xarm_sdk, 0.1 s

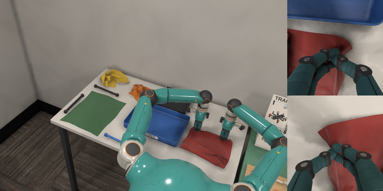R 579 -107 32, -1 -1 -100, -100 6 0, 0, tips 0 -5 145, 12 3 147, -12 4 147. L 577 44 32, 0 0 -100, 100 1 0, 0, tips 0 -1 143, 12 0 145, -12 2 145. Base. Camera -567 -84 1163, 71 29 -64, 42 -91 5
right.set_servo_cartesian([579.0, -106.6, 31.5, 179.7, -0.4, -93.4])
right.set_gripper_position(0)
right.move_thumb(0.0, -5.4, 145.3)
right.move_index(11.5, 2.5, 146.5)
right.move_middle(-11.5, 4.2, 146.5)
left.set_servo_cartesian([577.0, 43.5, 32.2, 180.0, 0.3, 90.6])
left.set_gripper_position(0)
left.move_thumb(0.0, -1.3, 142.6)
left.move_index(11.5, -0.2, 144.8)
left.move_middle(-11.5, 1.6, 144.7)
base.move(0.0, 0.0, 0.0)

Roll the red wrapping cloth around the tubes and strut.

right.set_servo_cartesian([574.8, -106.4, 36.0, 180.1, -0.4, -93.4])
right.move_thumb(0.0, 21.0, 128.7)
right.move_index(11.5, -17.9, 134.8)
right.move_middle(-11.5, -16.2, 135.0)
left.set_servo_cartesian([574.2, 43.7, 35.7, 179.6, 0.3, 90.6])
left.set_gripper_position(3)
left.move_thumb(0.0, -21.1, 129.8)
left.move_index(11.5, 15.4, 135.9)
left.move_middle(-11.5, 17.5, 135.1)
base.move(0.0, -0.1, 0.0)
